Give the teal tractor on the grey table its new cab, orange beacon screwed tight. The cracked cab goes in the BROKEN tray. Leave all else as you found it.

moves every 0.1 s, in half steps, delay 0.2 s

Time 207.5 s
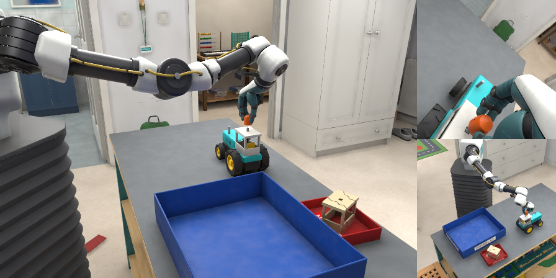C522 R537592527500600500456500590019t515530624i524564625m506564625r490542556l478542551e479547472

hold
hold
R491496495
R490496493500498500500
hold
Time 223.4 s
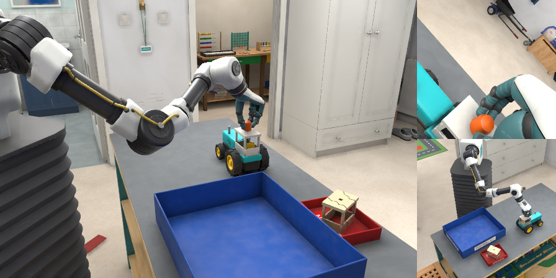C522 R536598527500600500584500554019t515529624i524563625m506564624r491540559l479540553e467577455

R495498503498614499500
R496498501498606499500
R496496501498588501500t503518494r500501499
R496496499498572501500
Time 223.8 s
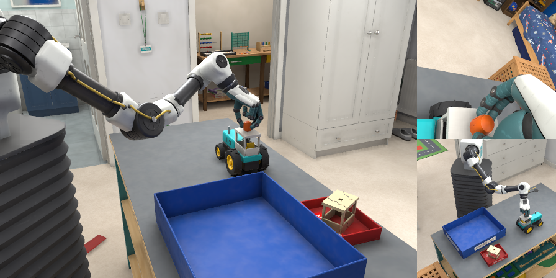C522 R536598528501600501594500467019t515529624i524563625m506563625r490541557l478541551e458572482

R498498499498560501500
R498496499500552500500
R496496499500530500500
hold
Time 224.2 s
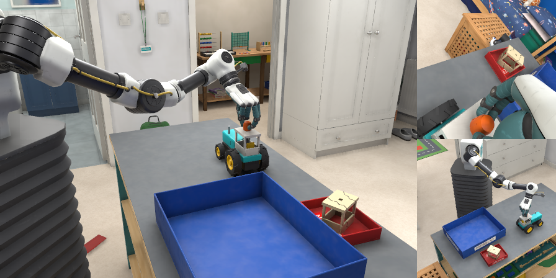C522 R536598528500600500566500425018t515529624i524563625m506563625r490542556l478542551e459557495

R496496499500502500500
hold
hold
hold
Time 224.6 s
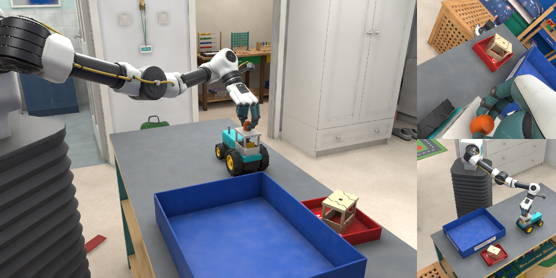C522 R536598528500600500559500419018t515529624i524563625m506563625r490542556l478542551e459555496

hold
hold
R498496499
hold
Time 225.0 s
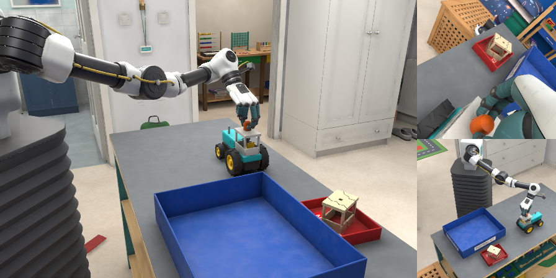C522 R536598528500600500559500419018t515529624i524563625m506563625r490542556l478542551e459554496

hold
R496494499t503516495i498491497m500493497r500501499
R497490497500498500500t501507498i499496499m500497499
R497490497500492500500t500499500i500501500m500501500r500499500
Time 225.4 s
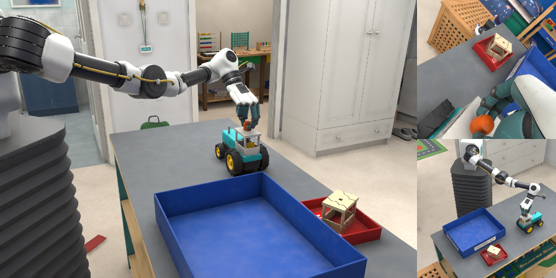C522 R536598528500600500559500419018t515529624i524563625m506563625r490542556l478542551e459554496

R497492497500482500500t500498500i500503500m500503500r500499500
R497492497501462498500t500496500i500504500m500505500
R495494496501442498500t500495500i500506500m500506500r500500503l500499502
R495496496500432500500r500499504l501497503
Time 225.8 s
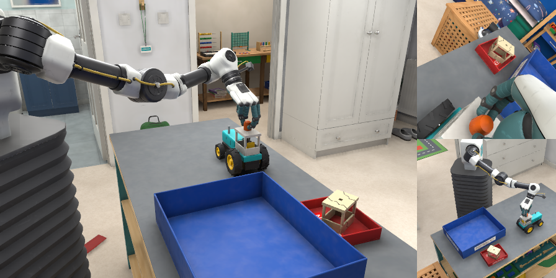C522 R536597528500600500566500425023t515527624i524565625m506566625r490542556l478542551e458560492

R497496497500418500500t500498500r500499508l500498505
R499496498500400500500
R499498498500388500500l500500502
R497496497500384500500r500500502l501500502
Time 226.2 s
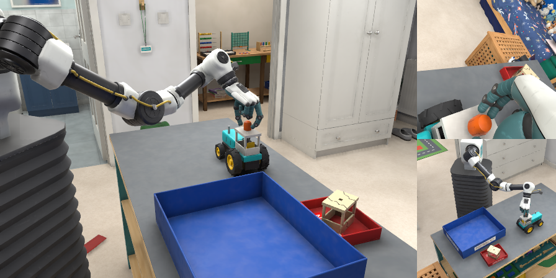C522 R536597528500600500592500461033t515523624i524570625m506571625r490541560l479539554e458572482

R497494497500384500500r500500502
R499494498500386500500l500500502
R498496499501392502500l500500502
R498496499501396502500
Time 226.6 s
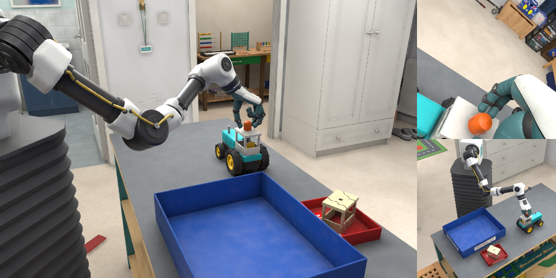C522 R536597527501600499587500549033t515523624i524571625m506571625r490540565l479539558e467577456

R498494499501402502500
R501494498502408501500
R502494499502412501500
R501496498501426502500
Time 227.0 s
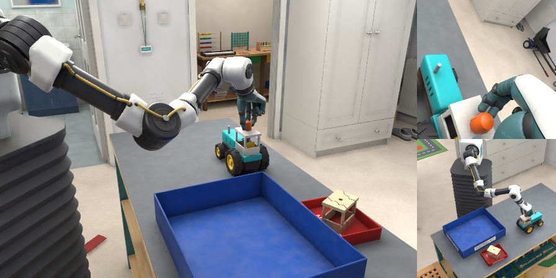C522 R536597527500600498540501592033t515523624i524571625m506571625r490541566l479539559e474570450

R498494499501440502500
R496496499500452500500
R499494498501456498500
R499496498501458498500
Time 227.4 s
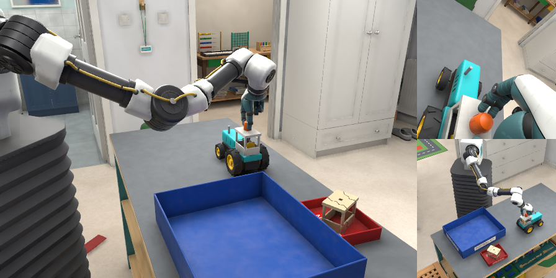C522 R537597527500600500484500599033t515523624i524571625m506571625r490541566l479539559e478559462

R496496499500464500500
hold
R492494498
hold
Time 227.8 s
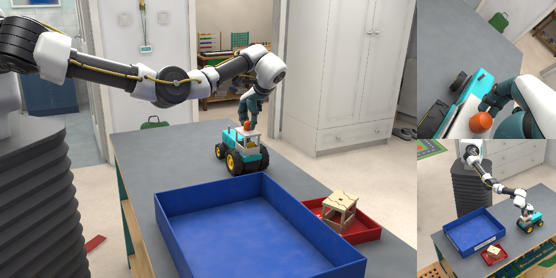C522 R537597527500600500460500591033t515523624i524571625m506571625r490541566l479539559e479550471

hold
hold
hold
hold
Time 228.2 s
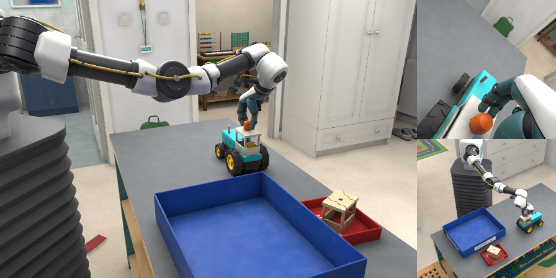C522 R537597527500600500457500591033t515523624i524571625m506571625r490541566l479539559e479549472

hold
R492494498
hold
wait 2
R494498498t500503500i499495500m500496500
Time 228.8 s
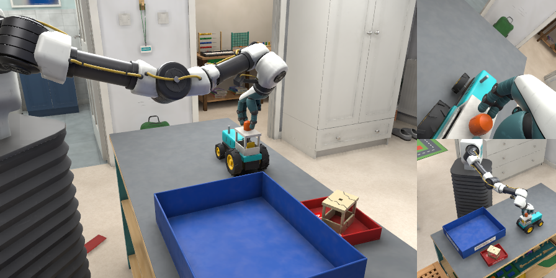C522 R537597527500600500457500591033t515523624i524571625m506571625r490541566l479539559e479550471

R496498499t500509500
R496498499i500495500m500496501
Rt500503501i500499500m500496501
Rt500497500m500495500
Rt500502499i499496499m500498499
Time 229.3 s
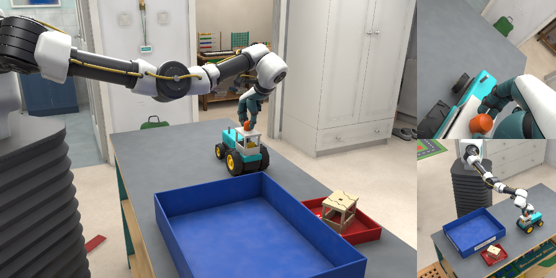C522 R537597527500600500458500591022t515529624i524567626m506567626r490541566l479539559e479549472

R495498496500506500500t501512496i499493498m500496497r500500497l500500498
R495498496500518500500m500498498l501500497
R495498496501534498500t501514496i499494498m500497498
R495498496501548498500i499493498m500496499r500500497l501501497
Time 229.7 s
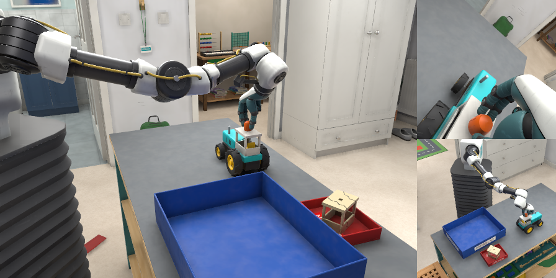C522 R537598528500600500460500592020t515529624i524565625m506564625r490541565l479539558e478552469

R492498498500556500500t502514496i499492498
R494498498500560500500t503515496i499491498m500494498r500500497l500500498
R494498500502570501500t504517495i499490497m500493497r500500497l500500498
R494498500502580501500t504518494i498489497m500492497l500500498
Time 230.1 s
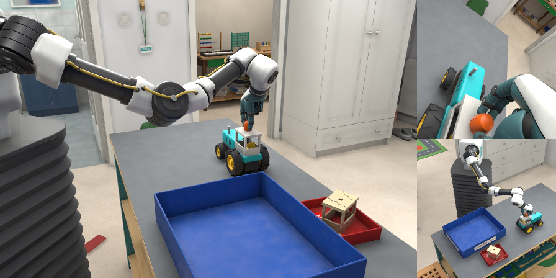C522 R537598527501600499488501599019t514530623i524565625m506565625r490541562l479540555e477562458

R494498500500590500500t503519494r500501497l500501498
R496498501500594500500l500501498
R496498501500600500500
R498498501500608500500t504519494r499501498l500501499
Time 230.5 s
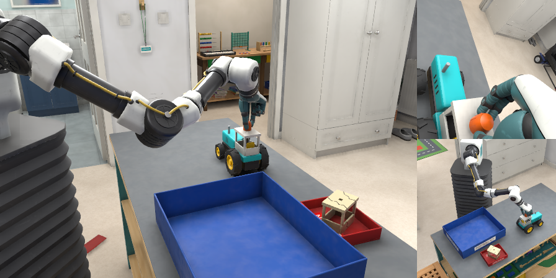C522 R536598527500600499542500591018t515531623i524565625m506564624r490541559l479540553e474570449

R498498501500614500500
R498498501498614499500
R498498501498614499500
R498498501498614499500
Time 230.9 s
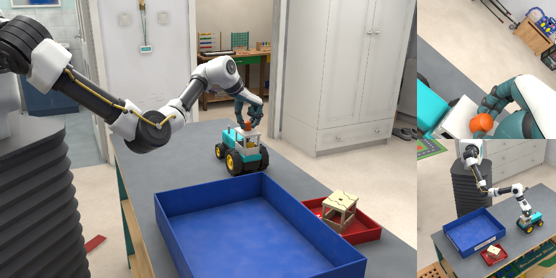C522 R536598527499600501593500538018t515531623i524565625m506564625r490542556l478541551e464578460

R498498501498610499500
R498498501496590499500
R496498501498572499500
R496498499498562501500
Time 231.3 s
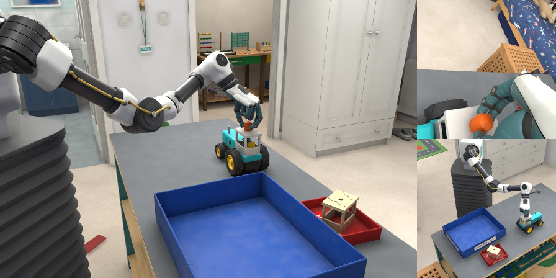C522 R536598528500600501592500460018t515531623i524565625m506564625r490542556l478541551e458572482

R496498499499554502500
R496496499500534500500
Rt503512497i499491498m500496499r500501499
hold
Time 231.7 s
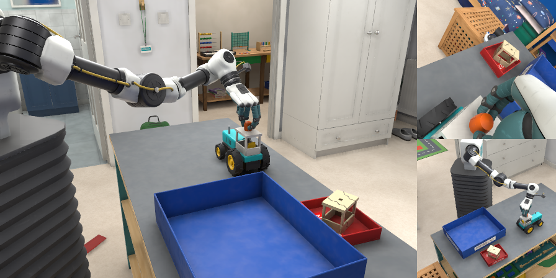C522 R536598528500600500561500421018t515531623i524565625m506564625r490542556l478541551e459555496

Rt503515496i499490497m500495499
R496498499t503516495i498489497m500494498
R496496499t501508498i499494499m500497499
R496492499t500499500i499500500m500500499
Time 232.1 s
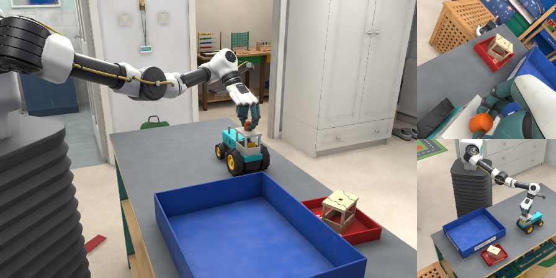C522 R536598528500600500560500420019t516531624i524565626m506564625r490543556l478541551e459555496

R496490499500496500500t500498500i500502500m500502500
R496490499500490500500t500496500i500504500m500504500
R497492497498472499500t500495500i500505499m500506500r500499502l500499502
R497494497498450499500t500495500r500498506l501497503
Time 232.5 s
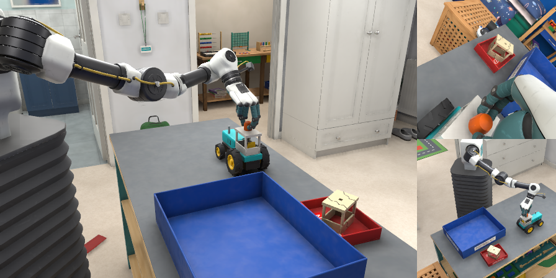C522 R536598528500600500561500421023t515528624i524567626m506566625r490543556l478541551e459555495

R495498495500436500500r500498506l500498505
R497496497502426501500r500497504l500499503
R497496497500408500500r500500504l500500502
R497496497500392500500i500499500l501500502
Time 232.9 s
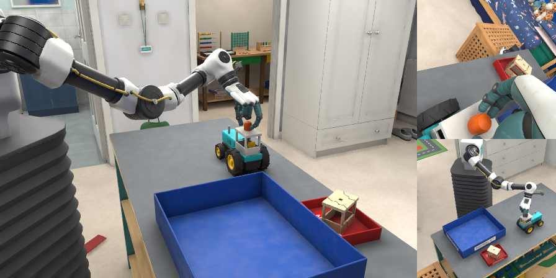C522 R536597528500600500585500448032t515524624i524571625m506571625r490540561l478539555e458567488

R497496497500386500500r500501504
R499494498500386500500r500500502l501500502
R499494498500384500500l500500502
R498494499502386501500
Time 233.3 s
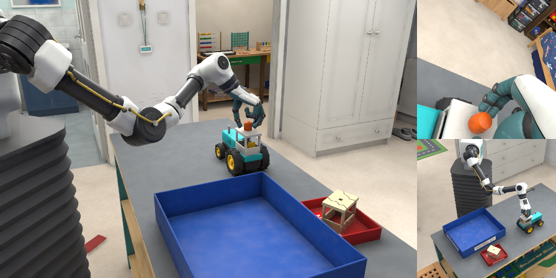C522 R536597527500600499595500530033t515523624i524571625m506571625r490540565l479539558e463578464

R498494499501392502500
R498494499501398502500
R501494498501406502500
R502494499502408501500
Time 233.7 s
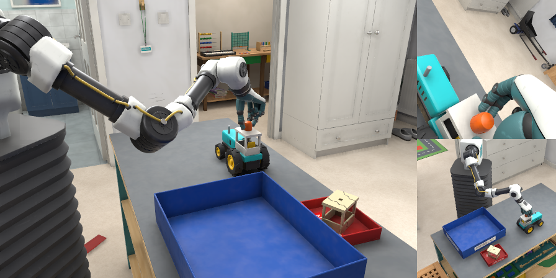C522 R536597527500600498547501588033t515523624i524571625m506571625r490540566l478539559e473571450

R501496498502418501500
R498496499502434501500
R498496499502450501500
R498494499500456500500
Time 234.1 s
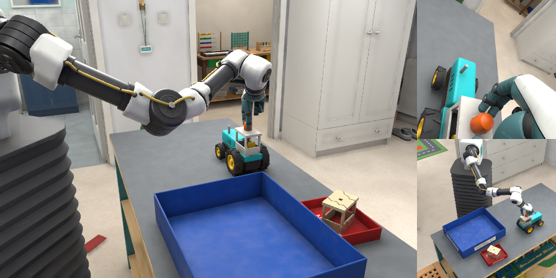C522 R536597527500600499491501600033t515523624i524571625m506571625r490540566l478539559e477562457

R499494498500456500500
R496494499500460500500
R494494498500474500500
hold
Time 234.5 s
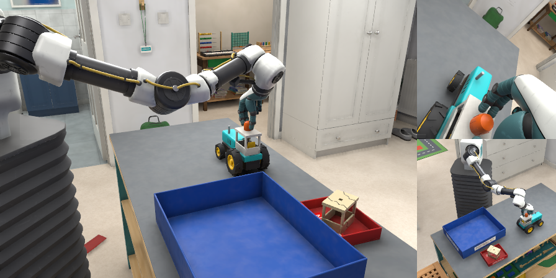C522 R537597527500600500464500593033t515523624i524571625m506571625r490540566l478539559e478555467

hold
hold
hold
R496498499t500504500i500495500m500495500
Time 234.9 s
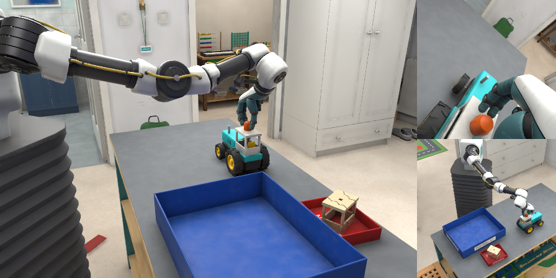C522 R537597528500600500457500590033t515523624i524571625m506571625r490540566l478539559e479549472

Ri500491500m500491500
R496498499i500496500m500496500
Rt500503500i500501500m500495500
Rt500501500i499499500m500499500
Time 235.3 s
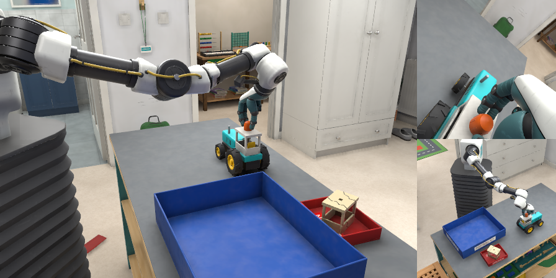C522 R537597528500600500457500590024t515526624i524565625m506566625r490540566l478539559e479548473

Rt500508498i499495499m500496499r500500498l501500499
R494496498500508500500r500500497l501501497
R494498498500518500500t500508498m500496498
R495498496499534498500t501510498i499494499m500495498r500500497
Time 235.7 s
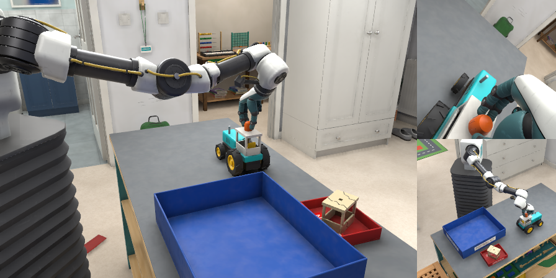C522 R537598528500600500459500591021t515528624i524565625m506564625r490540564l479539558e479549472

R495498495501546498500t502512497i499493498m500494498r500500497l500500498
R495498496500552500500t502514496m500494498l500500498
R494498498500556500500t503517495i499492498m500492497r500500497l500500498
R494498500500566500500t503518494i499491497l500501498
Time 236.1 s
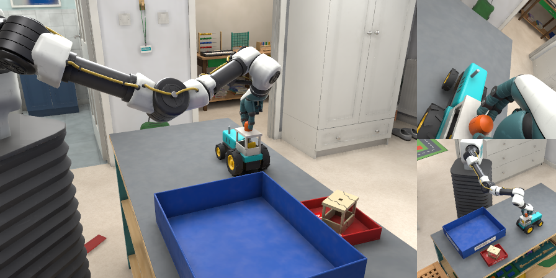C522 R537598527501600500482501598020t515528624i524564625m506563625r490540561l479540555e478558463

R494498498502578501500t503519494i499489497m499490496r500501497l500501498
R494498498502588501500l500501498
R496498501501594498500
R495498503500598500500i498490497r500501499l500501498
